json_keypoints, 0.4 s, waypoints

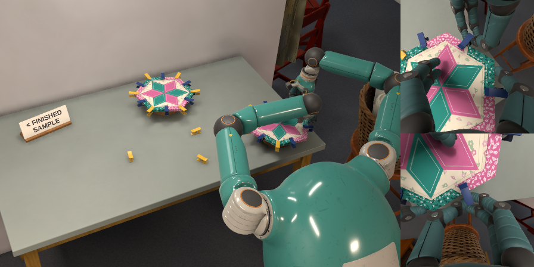R 565 -286 871, 7 9 -99, 100 -5 6, 0, tips 0 -5 144, 12 11 147, -12 2 144. L 511 -238 880, 57 -26 -78, -56 -82 -13, 99, tips 0 59 145, 12 -57 147, -12 -58 146. Base. Camera -693 833 2182, 65 -36 -67, -45 -89 5
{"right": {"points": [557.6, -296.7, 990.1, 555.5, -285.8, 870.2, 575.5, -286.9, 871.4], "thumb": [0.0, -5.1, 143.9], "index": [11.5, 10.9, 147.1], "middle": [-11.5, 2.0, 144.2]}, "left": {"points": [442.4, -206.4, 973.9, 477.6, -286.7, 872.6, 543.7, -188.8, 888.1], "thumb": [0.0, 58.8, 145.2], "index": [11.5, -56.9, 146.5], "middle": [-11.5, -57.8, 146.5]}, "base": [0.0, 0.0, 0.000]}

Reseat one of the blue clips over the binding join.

{"right": {"points": [557.1, -299.4, 989.2, 554.3, -289.2, 869.2, 574.3, -289.5, 870.4], "thumb": [0.0, 4.8, 139.0], "index": [11.5, -7.1, 138.9], "middle": [-11.5, -3.3, 141.6]}, "left": {"points": [445.4, -204.8, 963.7, 481.6, -282.0, 864.4, 539.5, -195.6, 873.3], "thumb": [0.0, 50.9, 146.2], "index": [11.5, -57.1, 146.3], "middle": [-11.5, -29.2, 146.6]}, "base": [0.1, 0.0, 0.000]}
